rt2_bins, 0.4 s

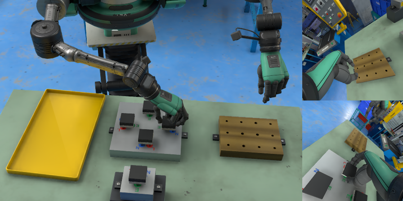R 564 107 70, 0 0 -100, 25 97 0, 41, tips 14 17 124, 24 73 125, 7 73 125, -10 43 56, -22 42 51. L 588 392 164, -1 1 -100, -100 2 1, 13, tips 15 -27 124, 15 -67 126, 7 -44 74, -10 -40 66, -21 -39 60. Base. Camera 1456 -87 997, -73 11 -68, 15 99 0

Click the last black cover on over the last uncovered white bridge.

0 128 128 137 128 128 128 118 128 121 128 128 135 128 128 135 128 128 128 129 128 128 128 128 128 128 128 128 128 221 128 128 128 128 128 128 128 128 128 128 128 128 128 128 128 128 128 128
